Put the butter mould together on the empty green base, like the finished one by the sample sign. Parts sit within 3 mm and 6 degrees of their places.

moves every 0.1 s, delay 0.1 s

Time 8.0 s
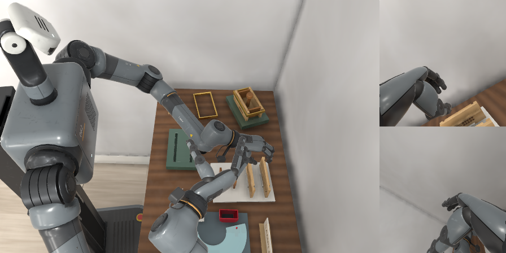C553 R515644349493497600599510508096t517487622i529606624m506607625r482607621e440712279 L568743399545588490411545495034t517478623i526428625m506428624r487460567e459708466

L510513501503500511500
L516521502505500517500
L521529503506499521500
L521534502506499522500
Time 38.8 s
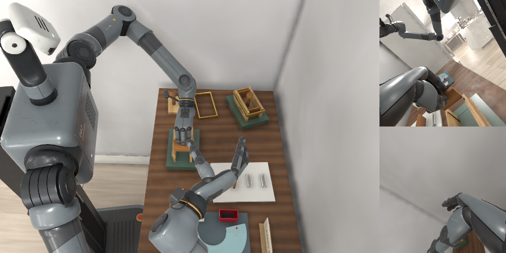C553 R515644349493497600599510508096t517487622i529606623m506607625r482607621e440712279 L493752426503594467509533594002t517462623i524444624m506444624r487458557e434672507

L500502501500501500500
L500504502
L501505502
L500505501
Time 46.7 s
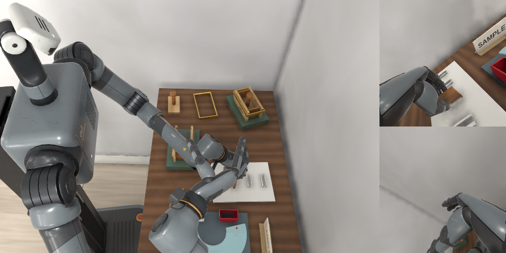C553 R515644349493497600599510508096t517487622i529606623m506607625r482607621e440712279 L546774400505600501400505496014t517470623i525439625m506441625r487460567e446724451

Lt500496500i500505500m500505500
Lt500496500i500505500m500505500
L500498500t500501500i500505500m500501500
L500495500i500505500
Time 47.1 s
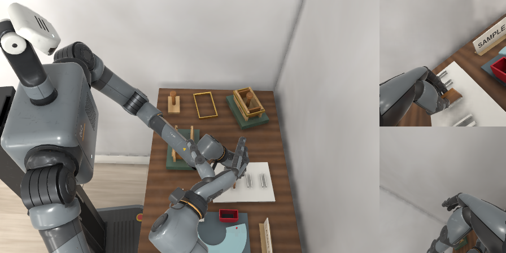C553 R515644349493497600599510508096t517487622i529606623m506607625r482607621e440712279 L546774400505600501400505497006t517467624i524444625m506445625r487460567e446724451

L500489500t501487496i500505498m500507496r500500499
L500485500t503473490i499510495m500513493r500500497
L500487500t505464484i499514493m500517491
L500491501t505467485i499516492m500516491r500500497
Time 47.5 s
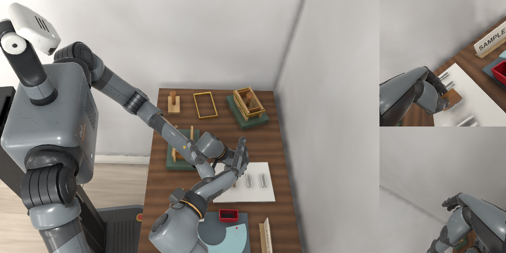C553 R515644349493497600599510508096t517487622i529606623m506607625r482607621e440712279 L546769400505600501400505496002t517465623i524445624m506446624r487460565e446724452

L500494500m500517491r500500497
Lt504469485i499517492m500517490r500500497
Lr500500497
hold
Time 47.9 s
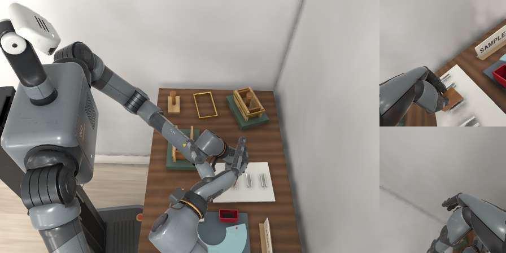C553 R515644349493497600599510508096t517487622i529606623m506607625r482607621e440712279 L546767400505600501400505496002t517464623i524445624m506447625r487460562e446724452

Lr500500497
hold
L499498501
L497488503499502499500r500499499
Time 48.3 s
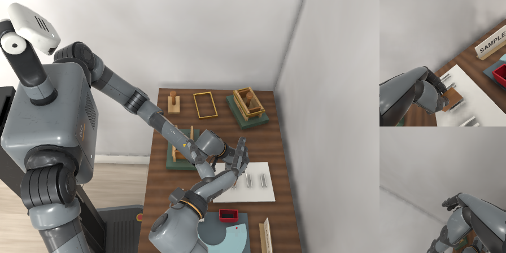C553 R515644349493497600599510508096t517487622i529606623m506607625r482607621e440712279 L546767400505600501400505497002t517464623i524445624m506446625r487460558e446724452

L493478507499506496500
L485475515498513491500
L477475522498519487500r500499499
L471479526500522484500e461495554
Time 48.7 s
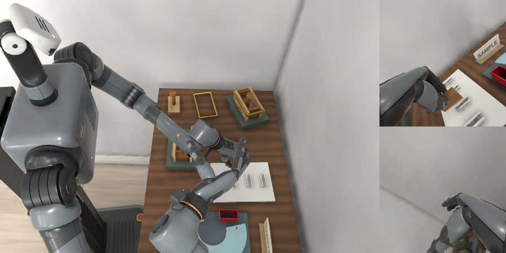C553 R516645348493497600599510508096t517487622i529606623m506607625r482607621e440712279 L541757406517598497403517515002t517464623i524445624m506447625r487459558e437725465

L470484527502523483500
L469489526504524484500
L469491526507525486500
L469492528510526492500
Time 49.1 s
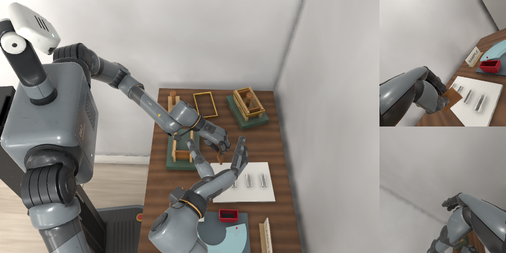C553 R515644349493497600599510508096t517487622i529606623m506607625r482607621e440712279 L528751417539592494421536549002t517464623i524445624m506447625r487458557e421717488

L468494529512527497500
L469496529513527500500
L470497529514526501500
L474498526513523505500e515421522
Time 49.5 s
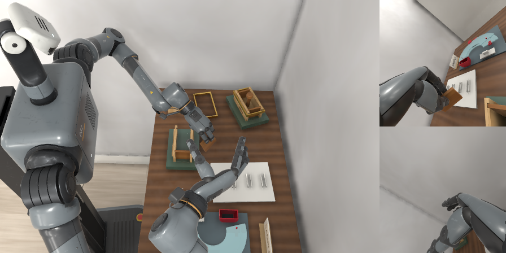C553 R515644349493497600599510508096t517487622i529606623m506607625r482607621e440712279 L514748429539592497449525582002t517464623i524445624m506447625r487458557e420686508

L477499524513520509500e519427511
L480499523513518512500e519440503
L481500521513516514500
L480501520513517516500
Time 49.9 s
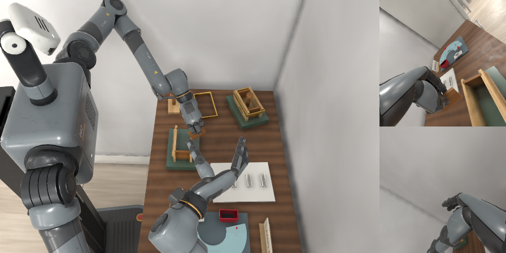C553 R515644348493497600599510508096t517487622i529606623m506607625r482607621e440712279 L504748439525597506472501596002t517464623i524445624m506447625r487458557e427661510

L479502520513518517500
L480503519513517516500
L484505515510514513500
L489507510507509510500
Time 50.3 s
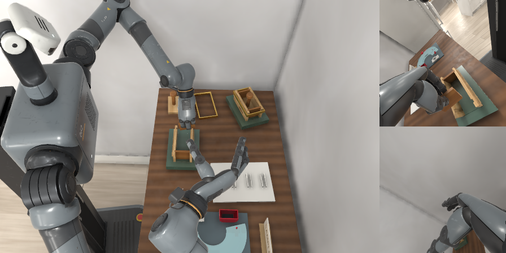C553 R515644349493497600599510508096t517487622i529606623m506607625r482607621e440712279 L495750447507598520498481598002t517464623i524445624m506447625r487458557e431658509

L495506506504504505500
L498505502
L499503501501500501500
hold
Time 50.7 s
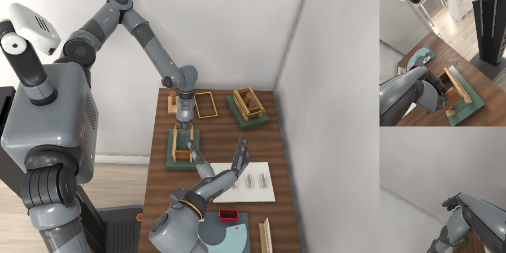C553 R515644349493497600599510508096t517487622i529606623m506607625r482607621e440712279 L494752449503597523502477597002t517464623i524445624m506447625r487458557e433659508

hold
hold
L501500500500501500500
L500501501500502500500
L500502502500502500500
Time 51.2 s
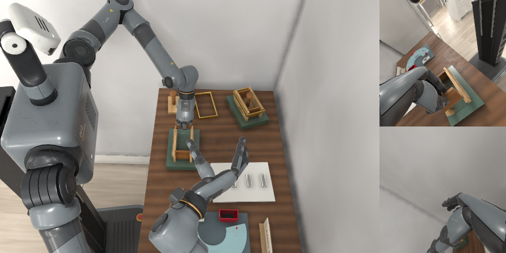C553 R515644349493497600599510508096t517487622i529606623m506607625r482607621e440712279 L494752449503597523504477597002t517464623i524445624m506447625r487458557e434659508

L500504502
L500505500
L500504499500499500500
L500502499501498500500
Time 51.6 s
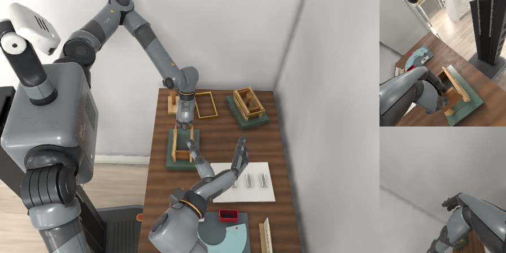C553 R515644349493497600599510508096t517487622i529606623m506607625r482607621e440712279 L494754449503597523504477597002t517464623i524445624m506446625r487458557e434660508

L500501499501497500500
L499501498500497500500
L498501499499498499500
L498501501498501499500
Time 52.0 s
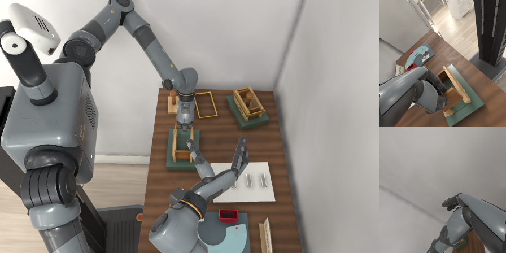C553 R515644349493497600599510508096t517487622i529606623m506607625r482607621e440712279 L494755449503597524500476597002t517464623i524445624m506446625r487458557e434661508

L498501502496504500500
L499500502495507500500
L500501504493507501500
L502502505491505503500
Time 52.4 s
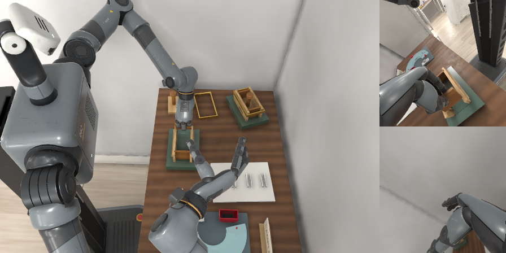C553 R515644349493497600599510508096t517487622i529606623m506607625r482607621e440712279 L493755450504599516509484598002t517464623i524445624m506447625r487458557e433661509

L502502506490501503500
L502503506491499503500
L502503506492498503500
L502503505493498502500
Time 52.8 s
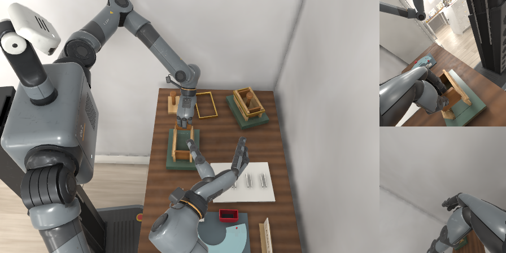C553 R515644349493497600599510508096t517487622i529606623m506607625r482607621e440712279 L494756452500600502509498600002t517464623i524445624m506446625r487458557e432663509

L501503504494499501500
L501502503
L500501501499500501500
L500500500
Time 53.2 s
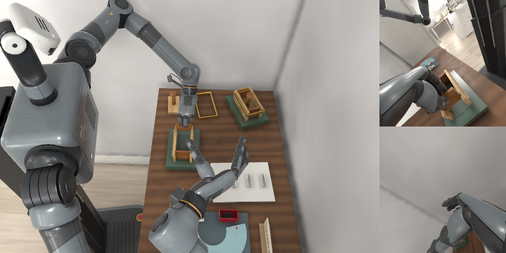C553 R515644349493497600599510508096t517487622i529606623m506607625r482607621e440712279 L494757453498600496508504600002t517464623i524445624m506446625r487458557e432664509

L500500500500500500500
hold
L500505500
L499512499500500501500
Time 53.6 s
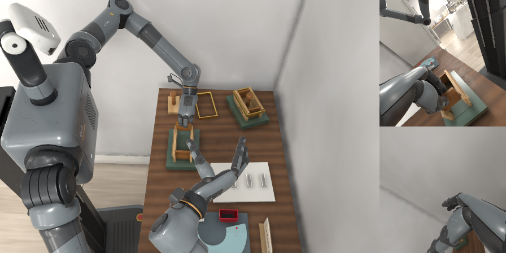C553 R515644349493497600599510508096t517487622i529606623m506607625r482607621e440712279 L494758453498600496508504600002t517464623i524445624m506446625r487458557e433665509

L499517499e508506497
L500519500e507507497
L500518500
L499515500
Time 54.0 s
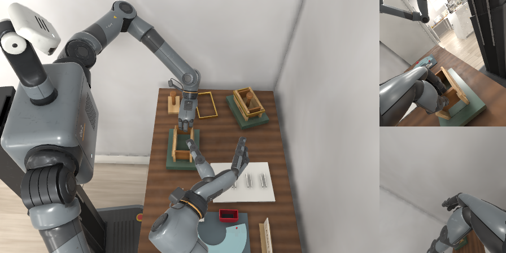C553 R515644349493497600599510508096t517487622i529606623m506607625r482607621e440712279 L494766453497600496508505600002t517464623i524445624m506447625r487458557e435669507

L500510500
L500507500
hold
L500502500
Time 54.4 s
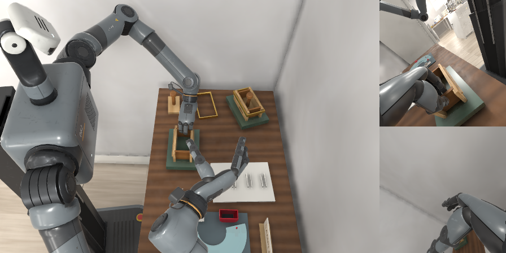C553 R515644349493497600599510508096t517487622i529606623m506607625r482607621e440712279 L494769453497600496508504600001t517464623i524445624m506447625r487458557e436671507

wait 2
Lt502480492i499512495m500512493r500499500
L500501500t500495499i500503499m500503499r500499500
L500500500t500501500i500499500m500499500r500501500
L500499500t500501500i500498500m500498500r500501500
L500492500t500501500i500498500m500498500
L500483501501499500500t500502500i500498500m500498500
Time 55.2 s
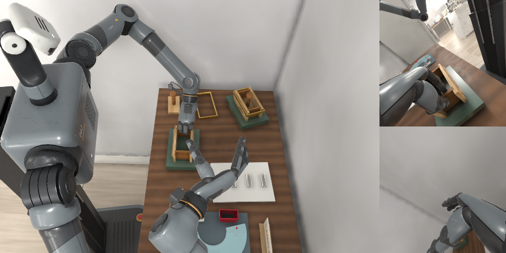C553 R515644349493497600599510508096t517487622i529606623m506607625r482607621e440712279 L494768452497600496508504600006t517467623i524443625m506444625r487459557e436670507

L501481504501496497500t500506500i501493500m500491500r500500502
L503484507501492494500t500512500i501488500m500486500r500501505
L505489513502486490500t500515500i502484500m500483500r500501507
L506493519503480487500t500517500i502482500m500482500
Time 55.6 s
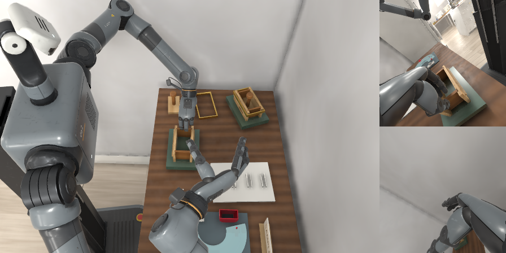C553 R515644348493497600599510508096t517487622i529606623m506607625r482607621e440712279 L496761455504600498499502600024t516474623i525435625m506434625r487459560e429663510

L507497521502478485500t500518500i502482500m500482500r500500505
L508498520501478485500t500519500i502482500m500482499
L506499515501483489500t500519500i502483500m500482499
L504500509500490493500t500518499i502482500m500482500r500500501
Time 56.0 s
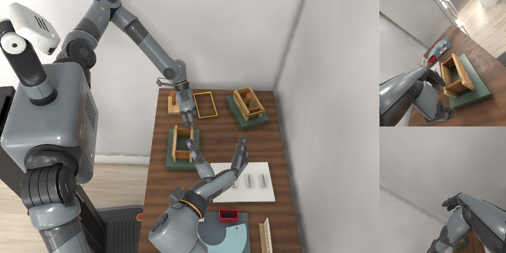C553 R515644349493497600599510508096t517487622i529606623m506607625r482607621e440712279 L499759464524597505468503595067t516496624i527412625m506412625r487460566e419657512

L503501507500493495500t501514498i501485499m500484500
L503501508500493496500
L503500507499493496500i500496499
L503500507499493495500
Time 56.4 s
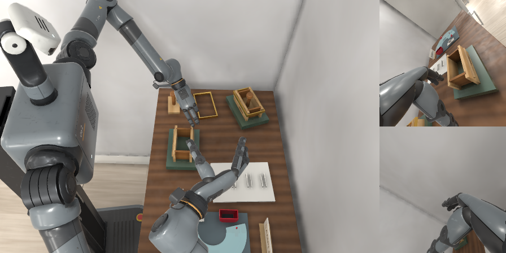C553 R515644349493497600599510508096t517487622i529606623m506607625r482607621e440712279 L501759467530595508457506590096t517512622i529395624m506394625r487460566e417656512

L503500506499493495500
L503501507499491497500
L504501509498489497500
L505501513498488497500
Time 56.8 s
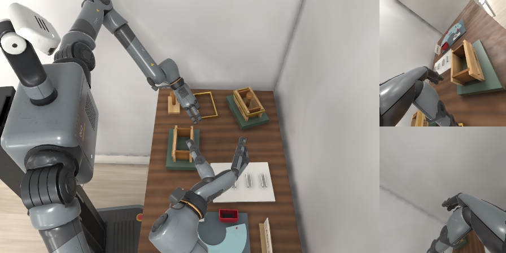C553 R515644349493497600599510508096t517487622i529606623m506607625r482607621e440712279 L503759470534593510448510585096t517513622i529395624m506393625r487460566e408665513

L505501513498489497500
L507501513497488497500
L510503519495482496500
L513505525494476496500e469552485
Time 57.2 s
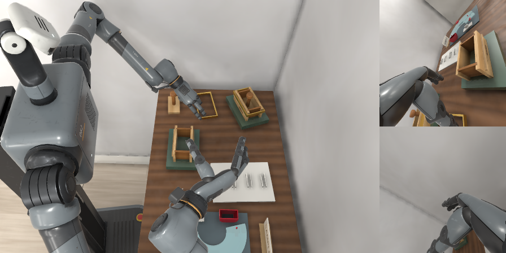C553 R515644349493497600599510508096t517487622i529606623m506607625r482607621e440712279 L506760476536593512433516573096t517513622i529395624m506393625r487460566e398678511

L513506529493474497500e474554479
L513507528492473499500e482551476
L514509527490474503500e495541479
L515510524489476506500e507531485
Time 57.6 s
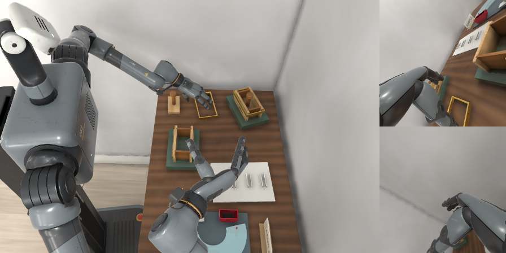C553 R515644349493497600599510508096t517487622i529606623m506607625r482607621e440712279 L511763489532594514411525538096t517513622i529395624m506393625r487460566e391698502

L515511522490477509500
L515514522490477511500
L514518521491478512500
L512523519492481512500
